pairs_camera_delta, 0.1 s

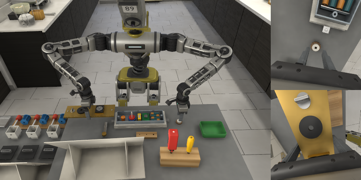R -273 130 1219, 4 78 62, 0 -62 78, 97. L 269 160 1220, 3 78 63, -1 -63 78, 40. Base. Camera 948, -3 -78 -62

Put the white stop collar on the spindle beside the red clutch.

R: position x=+0 y=-1 z=-1 grip=-10 | L: position x=+1 y=+14 z=+10 rotation rx=+0.0 ry=+0.4 rz=+0.3 | base forward=+0 left=+0 turn_left=+0.0
